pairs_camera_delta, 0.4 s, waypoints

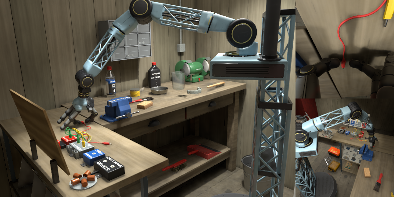R -374 140 1510, -15 88 45, -85 12 -51, 24, tips 0 -25 158, 30 123 159, 0 22 160, -30 125 157. Base. Camera 510, -4 -97 -25

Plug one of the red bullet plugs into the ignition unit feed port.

position x=+0 y=+2 z=+1 rotation rx=+0.0 ry=-0.1 rz=+0.0 grip=-1 thumb thumb_x=+0 thumb_y=+1 thumb_z=-1 index index_x=+0 index_y=+2 index_z=-2 middle middle_x=+0 middle_y=+0 middle_z=+0 ring ring_x=+0 ring_y=-1 ring_z=+1 | base forward=+0 left=+0 turn_left=+0.0
